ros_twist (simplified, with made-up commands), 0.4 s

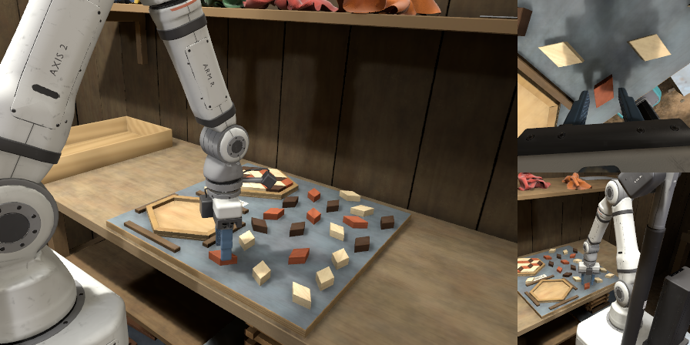R 408 -78 52, 0 0 -100, -60 -80 -1, 44. Base. Camera -115 -536 495, 75 55 -37, 60 -80 4

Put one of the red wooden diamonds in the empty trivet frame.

twist: {linear: {x: 0.001, y: 0.000, z: -0.017}, angular: {x: 0.00, y: 0.00, z: 0.00}}
gripper: {position: 0.040}
cmd_vel: {linear: {x: 0.000, y: 0.000}, angular: {z: 0.000}}
